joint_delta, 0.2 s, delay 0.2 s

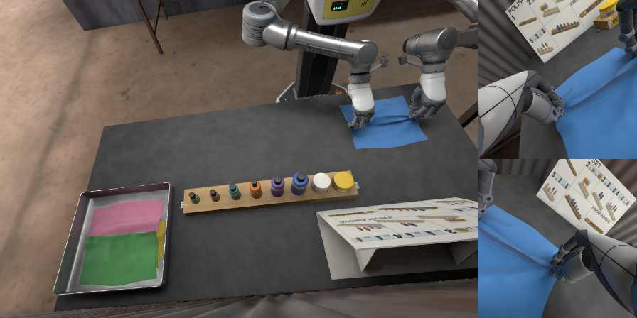R joints 85 51 -79 100 -123 70 -105, 657 -101 41, 2 0 -100, 100 0 2, 0, tips 17 41 134, 25 56 135, 7 59 135, -11 53 132. L joints 61 43 -61 117 37 -90 78, 656 97 39, 2 0 -100, -100 0 -2, 0, tips 18 -45 133, 24 -54 134, 6 -57 135, -11 -51 132. Torso joints 631. Base. Camera 1161 -485 759, -50 -7 -86, 8 99 -12

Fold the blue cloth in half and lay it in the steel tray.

R501501501500502501499499t501515495i499493497m500494498r500500500 L501500501501502498500500t501488495i499508497m500505497r500499500 B500500500
